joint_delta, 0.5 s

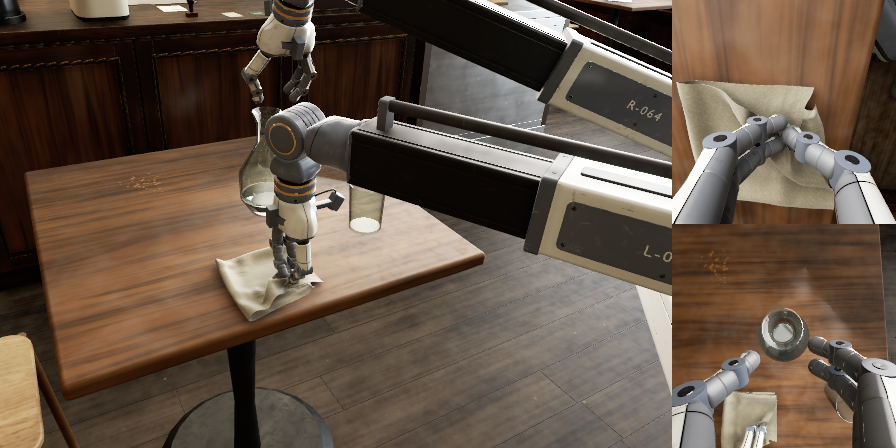R joints -2 108 252 -17 -91 132, 762 -220 985, 29 -28 -91, -68 -73 1, 45, tips 0 -32 145, 12 30 147, -12 31 146. L joints -17 90 206 2 -87 -29, 662 -24 760, 5 -5 -100, -70 71 -7, 0, tips 0 7 144, 12 -5 146, -12 -6 146. Torso joints 490. Camera 420 653 1269, 22 -84 -50, -96 -27 4

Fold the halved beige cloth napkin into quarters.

R500500500500500500501t500500500i500500500m500499500 L500525501500475501517t500510501i500489501m500490501
